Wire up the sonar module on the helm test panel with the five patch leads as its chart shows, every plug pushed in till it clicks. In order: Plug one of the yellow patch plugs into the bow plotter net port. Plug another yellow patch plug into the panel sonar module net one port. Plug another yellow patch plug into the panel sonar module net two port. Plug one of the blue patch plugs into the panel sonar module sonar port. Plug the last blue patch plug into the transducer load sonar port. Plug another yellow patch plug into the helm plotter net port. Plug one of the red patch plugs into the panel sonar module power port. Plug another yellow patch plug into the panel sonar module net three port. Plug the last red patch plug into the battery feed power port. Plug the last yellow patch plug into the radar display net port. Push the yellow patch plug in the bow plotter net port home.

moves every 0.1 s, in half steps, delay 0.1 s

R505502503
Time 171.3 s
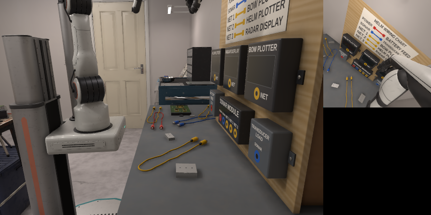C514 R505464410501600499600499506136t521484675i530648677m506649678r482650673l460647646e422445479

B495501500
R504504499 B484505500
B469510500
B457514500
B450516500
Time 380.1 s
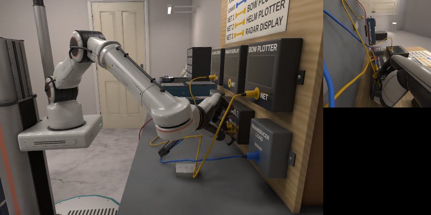C514 R556559407581554523498464593002t525550654i526581656m509564589r486561579l469560572e446493427

R519504502
R523504501
R523504501
R521502504
R515502503i502483490
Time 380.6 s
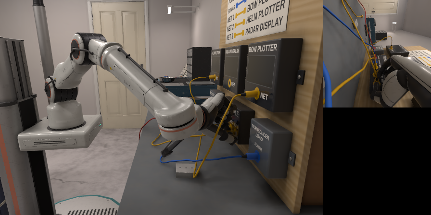C514 R558559407581554523498464593001t525551653i527582657m509564589r486561579l469560572e447495427

hold
hold
R513502503500500498500
R515502503
R515502503499502496500
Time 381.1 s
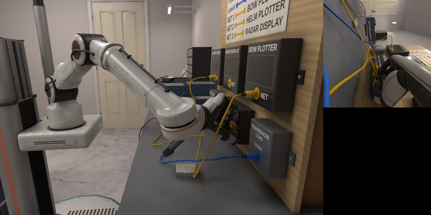C514 R559559407581554523498464593001t524550653i527581656m509564589r486561579l469560572e448496427

R515502503501502496500
hold
R513502501500500498500
hold
hold
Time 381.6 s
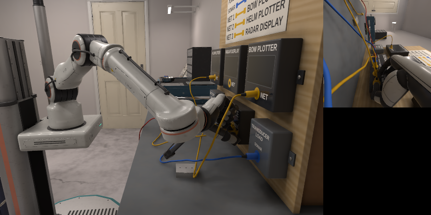C514 R560559407583552522498464593001t525551653i528582656m509564589r486561579l469560572e448496427

R507502503t502514494i501486493
R505502503t501505498i500495498
R505502503t500499500i500501500
Rt500499500
R502500502t500498500i500502500
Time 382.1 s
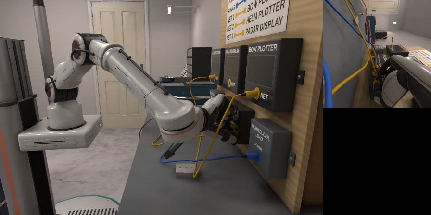C514 R560559407583551522498464593002t524549653i527582656m509564589r486561579l469560572e448495427

R496496499t500498500i500503500
R483484495t500495500i499507500m500499503r500499502l500499502
R468472492t500492501i498508500m500499508l500500504
R443466492t500495501m500499508r500497508l500498505
R421468494500500502500m500500509r500498505l502497508
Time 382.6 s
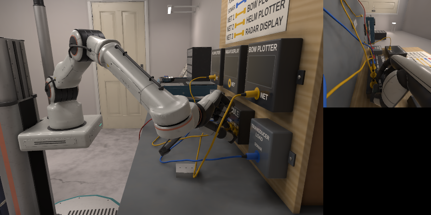C514 R556555406583551522498464593012t524543654i526589656m509563592r486560581l468559574e445491428

R406476501503502505500m500499508r500498509l501498505
R404488512506504511500i499500500m500499507r500499507
R404496520510506518500r500499506l500500502
R405498524514510526500
R406498528516512527500l501500502
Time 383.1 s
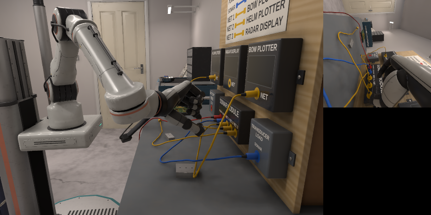C514 R531550407580556520505461592014t524541654i524592656m509562605r486557592l469557581e431473432

R406500530516512527500l501500502
R407500532516512527500l501499501
R405502532516512529500l500499501
R407508532516512529500l500499501
R407514532516512529500
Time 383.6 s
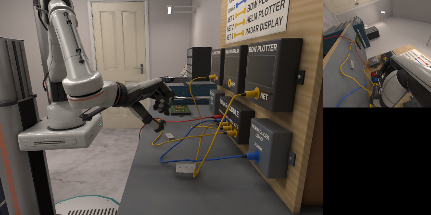C514 R504549413568571519527452584014t524541654i524592657m509562605r486557594l470556584e416459443

R408522530516512527500
R410530529516512527500
R414540530516512527500
R417548532516512529500
R423554535516512529500
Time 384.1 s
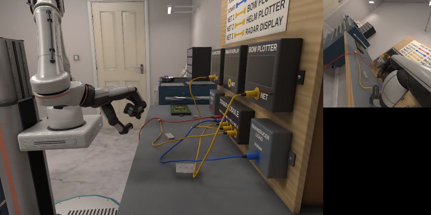C514 R477556421552583522549450572014t524541654i524592657m509562605r486557594l469555585e405453451

R433562539514512528500
R450576543514512528500
R470584543514512528500
R482592541514512528500
R487594537514514528500
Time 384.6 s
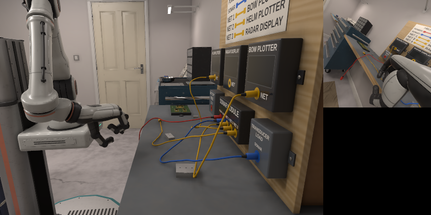C514 R460575431534589530569455557014t524541654i524592657m509562605r486557594l469555585e403453450

R491596537512514528500
R494596538512514528500
R498594539512514526500
R501592545512514526500
R508588549512514526500
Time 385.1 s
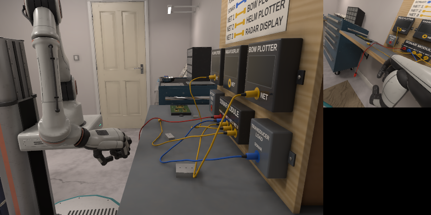C514 R456601442515591540585468542014t524541654i524592657m509562605r486557594l469555585e410461436

R517584552511514524500
R530582553511514524500
R538578555511514524500
R545572556511514524500
R548566555511514524500
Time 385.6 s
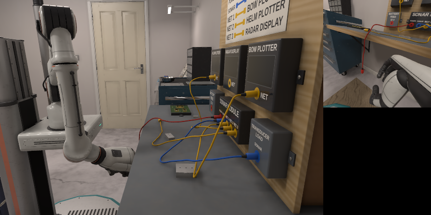C514 R461624457498586551595486527014t524541654i524592657m509562605r486557594l469555585e426476427

R542552542508512519500
R531538532506510511500
R519520514503508503500
hold
hold
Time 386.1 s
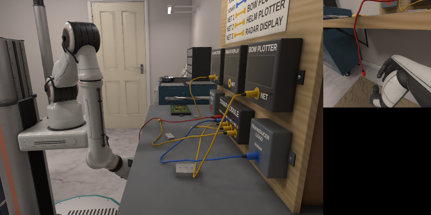C514 R469636469489580558598500518014t524541654i524592657m509562605r486557594l469555585e441486428

hold
R519504521
R535504540
R530504553
R514504556
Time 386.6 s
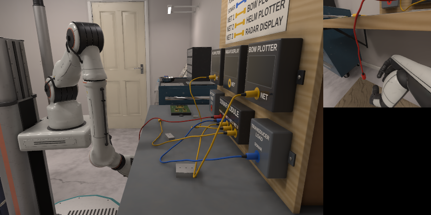C514 R473636473490581558598500518014t524541654i524592657m509562605r486557594l469555585e444486431

R503502553500500500500
R497502544
R496502531
R499504523
R502504510
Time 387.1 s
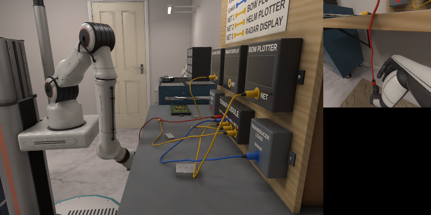C514 R473636486489581558598500518014t524541654i524592657m509562605r486557594l469555585e451486439

hold
R500502500
hold
hold
R502504500
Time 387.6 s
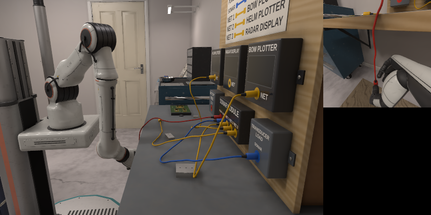C514 R473636487490581558598500518014t524541654i524592657m509562605r486557594l469555585e451486439

R500504500t500505500i501495500
R496502501
R494502501i500495500
R498502500t500502500i500495500
Rt500502500i500495500
Rt500502500i501495500
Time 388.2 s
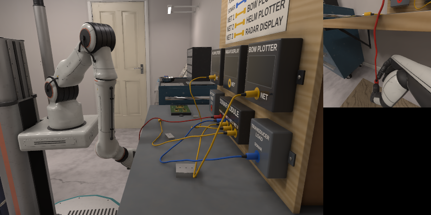C514 R472635487490581558598500518006t524547654i525585657m509562605r486557594l469555585e451486439

Rt500503500i501495500
Rt500504500i501495500
Rt500502499i500497498
Rt501508495i501491494m500500497r500501497l501501497
Rt502515492i503486490m500500495r500500496l501501496
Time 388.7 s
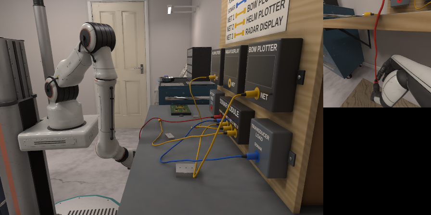C514 R472635487490581558598500518002t524548655i526581657m509562605r486557594l469555585e451486439

Rt502517492i503484491r500500496
Rt502518492i503483491m500500495r500500496l501501496
Rt502519492m500500496r500500496
Rt503519491i504482490m500500496r500501496l501501497
R500502498i504481489m500500496r500501496l500501497
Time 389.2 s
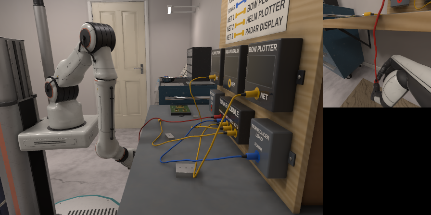C514 R472635487490581558598500518000t524550654i526581657m509562597r486557587l470557578e451486439

R489498486t503519490m500500496r499501496l500501497
R477490470m500500496r499501496l500501497
R465478452m500501496r499501497l500501497
R459468439r500502497
R458460435
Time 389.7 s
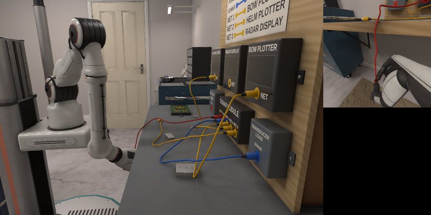C514 R466631479491581558599499517001t524550654i526581657m509563591r486559581l469559573e444483434

R462456436m500501499r500502499l500500499
R466452438
R471446439498496500500
R478440443495494497500
R485434450492490493500
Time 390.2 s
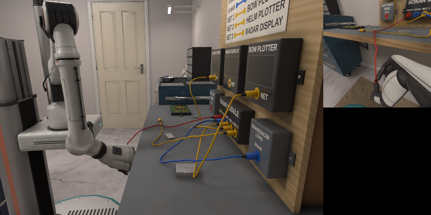C514 R456617461492582557598498517001t525550654i526581657m509564589r486561580l469559572e424470431

R495428456488484490500
R500424461483480485500
R503420467480480484500
R506418472480480484500
R508416478482480483500
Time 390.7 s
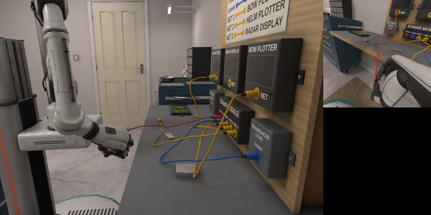C514 R455596449497590543594488532001t525550654i526581657m509564589r486561580l469559572e411456447

R509416484484480483500
R515416493482480481500
R523418503482480481500
R540426516482478481500
R556436521484480481500
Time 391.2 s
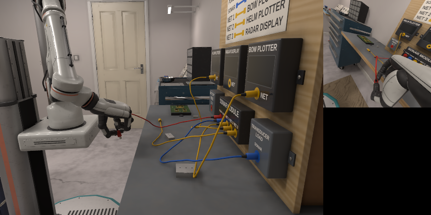C514 R459573446507597525584480551001t525550654i526581657m509564589r486561580l469559572e399447469

R565442525484480481500
R569446526484480481500
R572454530484480481500
R574458531483482479500
R575462537483482477500
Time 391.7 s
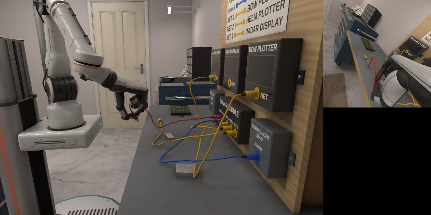C514 R477558454520597511569478569001t525550654i526581657m509564589r486561580l469559572e393445482

R573466544483480479500
R572470548483482479500
R570472551483482477500
R569474557481480477500
R567478557481480479500
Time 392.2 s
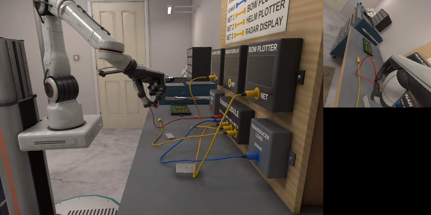C514 R496548466537593498551481584001t524550654i526581657m509564589r486561580l469559572e390445485

R568482559483480479500
R568488559483480477500
R570494559483480477500
R571500556483482479500
R570508559483480479500
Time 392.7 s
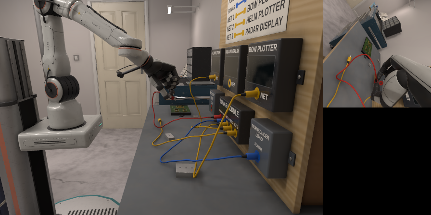C514 R515544482554583490532490594001t524550654i526581657m509564589r486561580l469559572e391445484

R568512559483480477500
R571516555483480477500
R574516542483480479500
R581514518481480479500
R580510491483480479500
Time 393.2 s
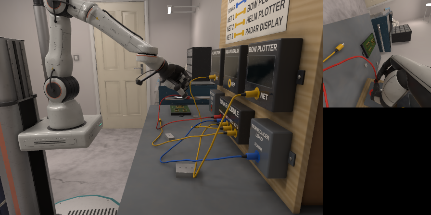C514 R535546495570570488515502599001t524550654i526581657m509564589r486561580l469559572e404446482

R563508477488484482500
R542506475491488488500
R523502485494494493500
Rt503520490i504480488r499501499
hold
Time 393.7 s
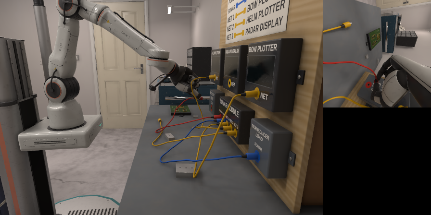C514 R547547491579560490505511599001t524550654i526581657m509564589r486561580l469559572e416449480

hold
hold
hold
R511520502500498498500
R517536503501494496500
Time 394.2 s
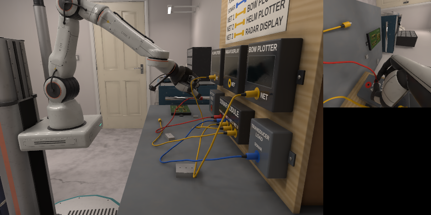C514 R547547491579560490505511599001t525550655i526581657m509564589r485561579l469559572e416449480

R519542502501494496500
R518538500499494496500
R519538502499494496500
R521538502501496496500
R520524500502498498500
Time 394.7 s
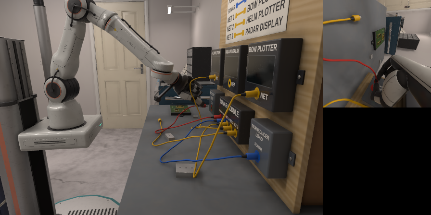C514 R552557493582557494500511599001t525550655i526581657m509564589r485561579l469559572e425452478

R518508498
R512502499
hold
hold
hold
hold
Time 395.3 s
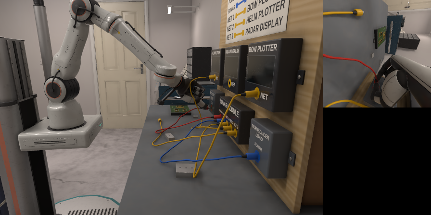C514 R554559493582556495500510599001t525550655i526581657m509564589r485561579l469559572e430454477

R506502499
R508502498
R512502498
R514502499
R514502499
R512504499498498500500t501514494i502488494
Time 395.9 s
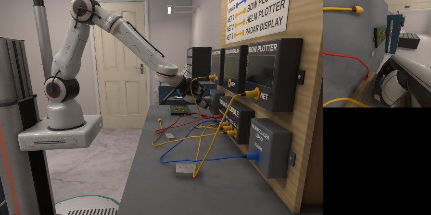C514 R556559493582556495500510599000t526557651i527572652m509564589r485561579l469559572e431455477

hold
R506502499500500500500t499498503i499502504m499498516r501496515l502496513
R504502499t499501502
Rt499502502
Rt500503499i500497499r500500502l500500502
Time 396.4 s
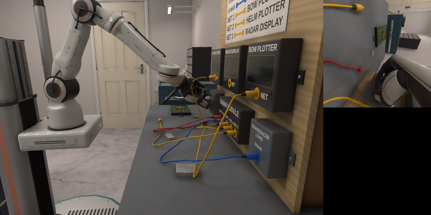C514 R557559493583556495499511599000t524556655i527575657m509561604r486557593l470555584e432455477

R496504501t501503498i501495498m500500495r500500496l501500496
R486504501t501501499i501496499m500500495
R486504501i500497499m500500495r500500496
Rt500502499i500498499m500501496r499501496l500501497
hold
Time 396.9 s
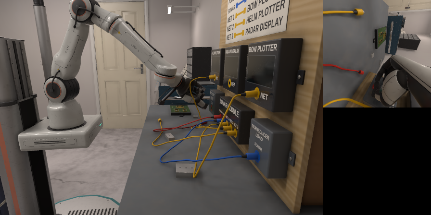C514 R554559493583556495499511599000t524556655i527573657m509562599r486557589l471555581e430454477

Rl500501498
Ri500499499r500501499l500501499
Rt500502499
R496514501504490501500t500499499i500502499m500500501r500501500l500500501
R489528504507476503500t500492500i499510500m500499504r500500503l500500502
R491540504509468504500t500486500i498517500m500499507r500498505l501498504
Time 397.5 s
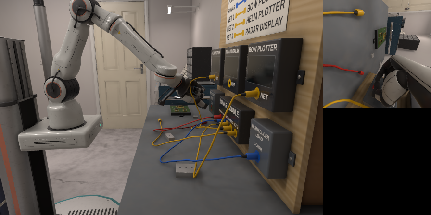C514 R554560494582557498496510599000t524556655i527574656m509563597r486558586l469557578e431455477

R497542507509466504500t500486501i498516501m500500507r500498505l501498504
R505544505509464504500t500492500m500500503r500500503l501499504
R511542506509466506500m500500502r500500503
R515542503507476505500
R515544501r500500501
